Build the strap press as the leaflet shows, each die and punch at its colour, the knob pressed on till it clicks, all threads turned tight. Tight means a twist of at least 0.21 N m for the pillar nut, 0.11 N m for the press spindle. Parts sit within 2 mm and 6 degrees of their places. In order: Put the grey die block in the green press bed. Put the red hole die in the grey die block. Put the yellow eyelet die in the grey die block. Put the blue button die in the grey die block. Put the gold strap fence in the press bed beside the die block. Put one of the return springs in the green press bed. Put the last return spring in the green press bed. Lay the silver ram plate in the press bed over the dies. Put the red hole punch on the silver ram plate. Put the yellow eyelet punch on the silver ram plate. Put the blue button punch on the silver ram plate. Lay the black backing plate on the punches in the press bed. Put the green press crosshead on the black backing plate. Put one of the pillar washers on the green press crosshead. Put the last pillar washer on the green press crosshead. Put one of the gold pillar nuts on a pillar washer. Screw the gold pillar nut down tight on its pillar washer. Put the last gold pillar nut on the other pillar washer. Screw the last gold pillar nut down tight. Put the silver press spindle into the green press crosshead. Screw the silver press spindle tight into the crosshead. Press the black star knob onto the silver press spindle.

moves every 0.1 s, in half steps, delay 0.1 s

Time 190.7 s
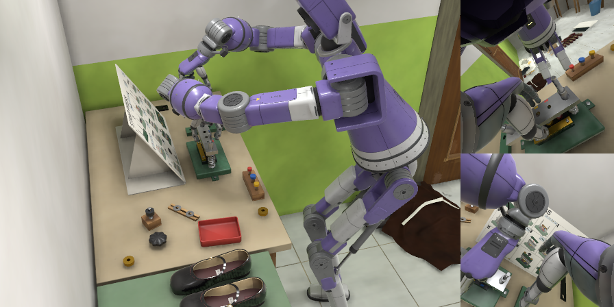C537 R461735658500600500403500476069t515488623i515601625m506543574r490540566e523719720 L472766632498600499403498475053t515487624i524420625m506420625r490458561e499710580

Lr500501504
hold
hold
L501480497500496500500
L498446492500492500500
L495430482500482500500
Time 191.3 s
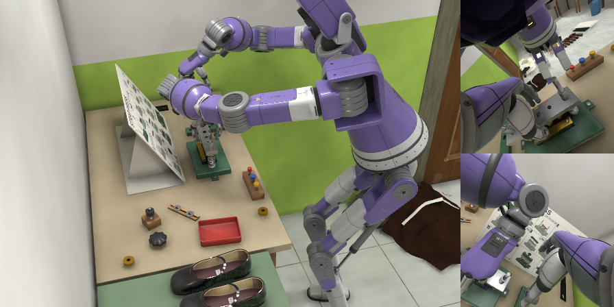C537 R461735658500600500403500476069t515488623i515601625m506543574r490540566e523719720 L472763632498600499404498473053t515487624i524420625m506419625r490459566e498708578

L495432473499470498500
L495446466499464498500e499478435
L495462466502462499500e501482434
L494470467502462499500
L493476465502462499500
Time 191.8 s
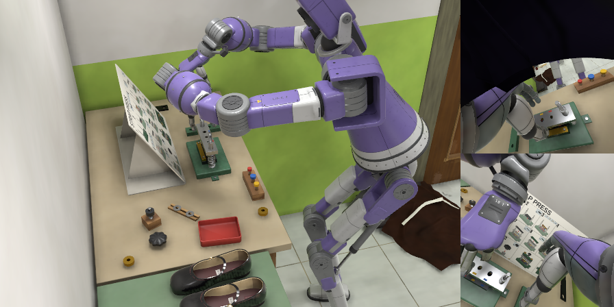C537 R461735658500600500403500476069t515488623i515601625m506543574r490540566e523719720 L471749624499600499416498446053t515487624i524420625m506419625r490459566e498703561

L493482465500462500500
L493484465499462498500
L494486464501462497500
L494488464502462499500
L494492467500462500500
